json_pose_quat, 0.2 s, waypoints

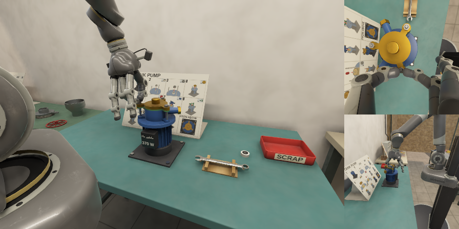R 423 197 204, 19 -18 -97, -89 -44 -9, 6, tips 0 -17 158, 30 95 176, 0 13 160, -30 95 176. Camera 104 -285 371, 66 66 -36, 70 -71 -2
{"arm": {"position": [0.423, 0.197, 0.204], "rotation": [0.025, 0.839, -0.529, 0.129], "gripper": 0.006, "thumb": [0.000, -0.017, 0.158], "index": [0.030, 0.095, 0.176], "middle": [0.000, 0.013, 0.160], "ring": [-0.030, 0.095, 0.176]}}

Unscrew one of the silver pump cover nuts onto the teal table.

{"arm": {"position": [0.422, 0.198, 0.203], "rotation": [0.016, 0.811, -0.570, 0.131], "gripper": 0.013, "thumb": [0.000, -0.021, 0.158], "middle": [0.000, 0.017, 0.160], "ring": [-0.030, 0.096, 0.176]}}
